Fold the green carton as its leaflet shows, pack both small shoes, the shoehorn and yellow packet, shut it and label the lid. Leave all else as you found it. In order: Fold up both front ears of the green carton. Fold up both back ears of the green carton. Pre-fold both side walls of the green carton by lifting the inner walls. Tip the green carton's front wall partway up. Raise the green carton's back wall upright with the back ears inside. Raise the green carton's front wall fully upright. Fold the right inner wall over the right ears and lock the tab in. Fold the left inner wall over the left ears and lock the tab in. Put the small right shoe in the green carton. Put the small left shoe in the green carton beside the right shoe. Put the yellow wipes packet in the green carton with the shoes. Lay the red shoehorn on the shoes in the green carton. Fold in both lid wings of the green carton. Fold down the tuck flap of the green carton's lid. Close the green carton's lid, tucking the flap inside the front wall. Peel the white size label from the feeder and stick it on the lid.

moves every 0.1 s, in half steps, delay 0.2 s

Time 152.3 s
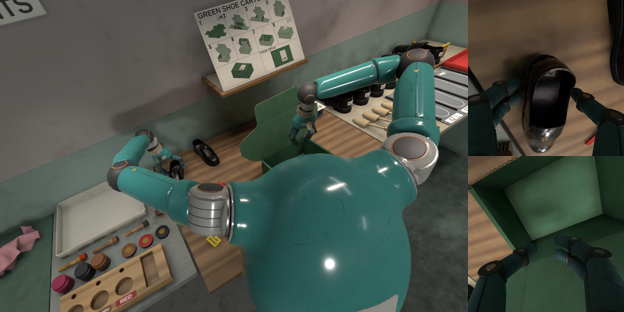C544 R544663437498599511402500479024t500479645i512520647m488520646e617587419 L396695441524597505595476521071t500544646i512456647m488457647e396619367

hold
Lt500495500i500505500m500505500
hold
Lm500505500
Lt500495500i500505500m500505500
Lt500495500i500505500m500505500
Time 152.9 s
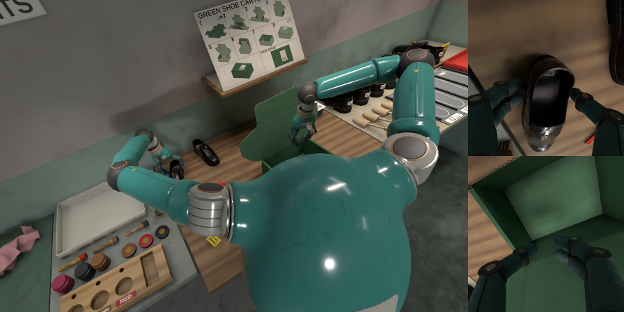C544 R544663437498599511402500479024t500479645i512520647m488520646e617587419 L396695441524597505595476521064t500541646i512460647m488460647e396619367

Lt500495500i500505500m500505500
Lt500495500i500505500m500505500
Lt500500499i500505500m500500499
Lt500501500i500505500
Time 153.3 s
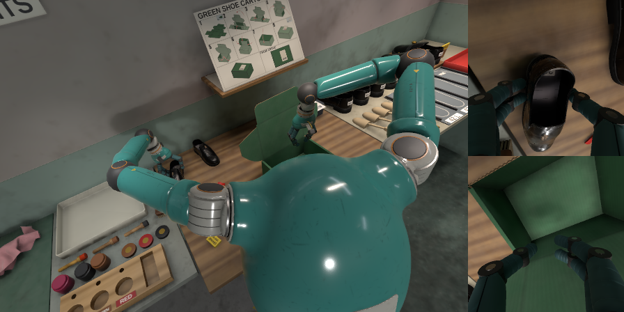C544 R544663437498599511402500479024t500479645i512520647m488520646e617587419 L396695441524597505595476521056t500537646i512465647m488464647e396619367

Lt500494499i500504499m500504499
Lt500482496i500510497m500512498
Lt500472492i500517495m500519496
Lt500472491i500519495m500520496
Li500521495m500522495
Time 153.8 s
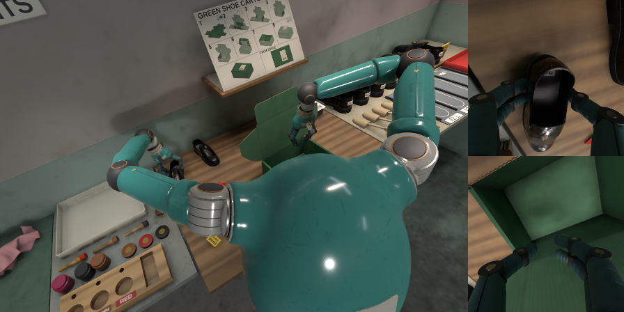C544 R544663437498599511402500479024t500479645i512520647m488520646e617587419 L397695441524597505595476521050t500533645i512468646m488466646e396619367

hold
Lt500477493i500521495m500522495
Lt500477493
L500492500
L500478500
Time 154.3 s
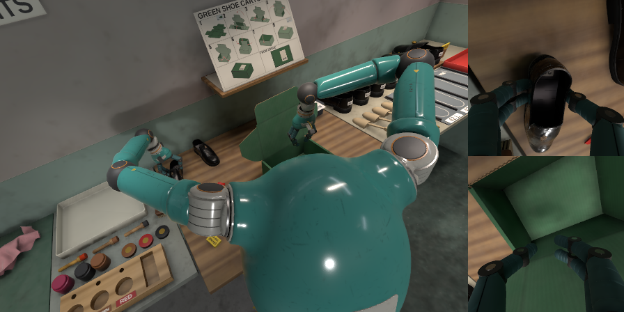C544 R544663437498599511402500479024t500479645i512520647m488520646e617587419 L396695441523597505595476521044t500530644i512470646m488468646e396619367

L500460500
L500444500e495466493
L500430500
L500424500
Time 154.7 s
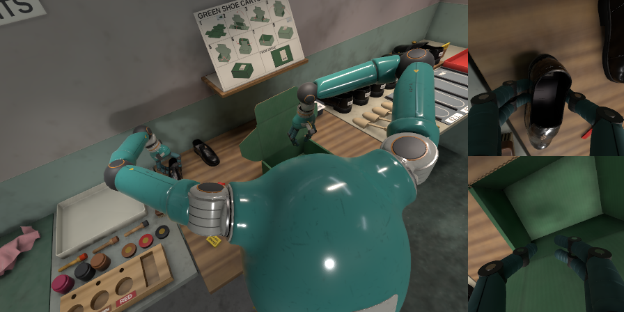C544 R544663437498599511402500479024t500479645i512520647m488520646e617587419 L396687441523597506595476521044t500530644i512470646m488468646e395615366

L500428500
L500438500
L500454500
hold
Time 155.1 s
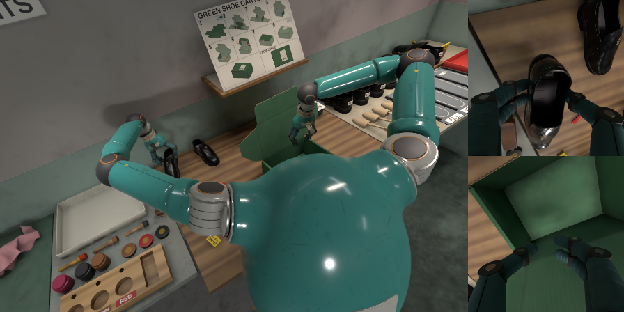C544 R544663437498599511402500479024t500479645i512520647m488520646e617587419 L396672441523597506595476521044t500530644i512470646m488468646e394608364

L500496500
hold
hold
hold
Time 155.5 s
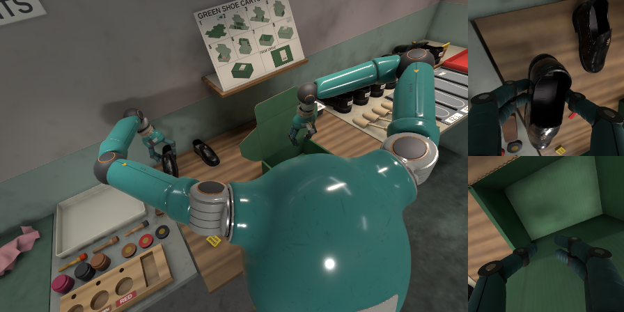C544 R544663437498599511402500479024t500479645i512520647m488520646e617587419 L396670441524597506595476521044t500530644i512470646m488468646e394607364

hold
L502500499
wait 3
B497500496
B490500484
B479500467
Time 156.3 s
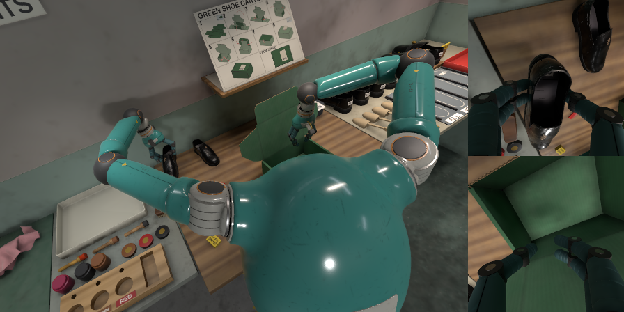C544 R544663437498599511402500479024t500479645i512520647m488520646e617587418 L397670441524597506595476521044t500530644i512470646m488468646e394607364

B469500451
B462501439
B459502434
Lt500479494m500521494 B459502434
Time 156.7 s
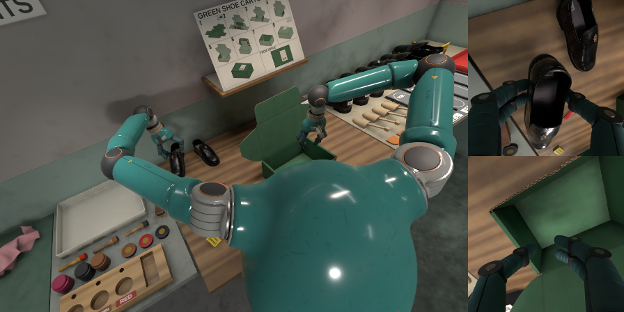C544 R558663425499599510400500490024t500479645i512520647m488520646e630587394 L411670445524597503596476511044t500530644i512470646m488468646e402607370

B463502440
B469501450
B478500465
B489500483
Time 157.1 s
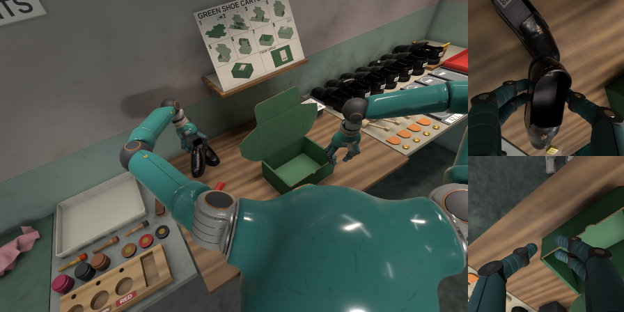C544 R577663400501599511400500509024t500479645i512520647m488520646e642587358 L437670447524597498597476492044t500530644i512470646m488468646e413607376

hold
hold
hold
hold
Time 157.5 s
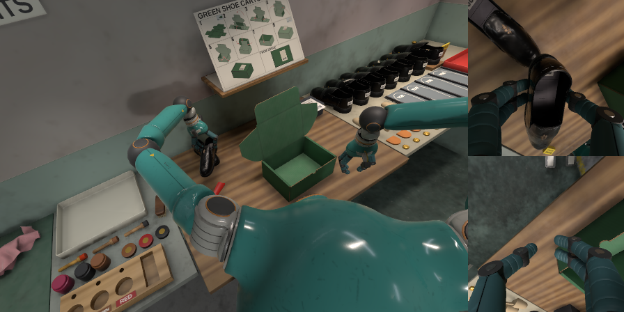C544 R580663393502599511401500514024t500479645i512520647m488520646e643587352 L443670447524597497596476488044t500530644i512471646m488469646e415607376

hold
hold
hold
L514488471
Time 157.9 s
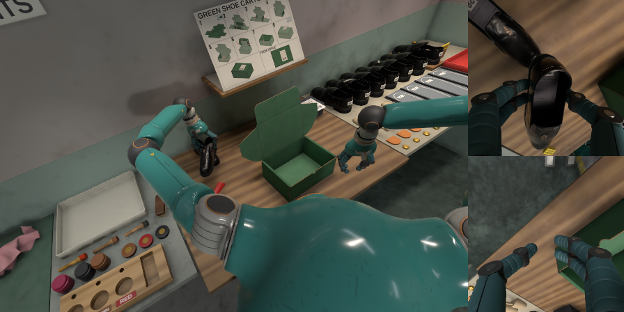C544 R580663393502599511401500514024t500479645i512520647m488520646e643587352 L443670448524597497596476488044t500530644i512471646m488469646e415607376

L529474438500502500500
L538464418500504500500
L541464410
L543464411497504499500
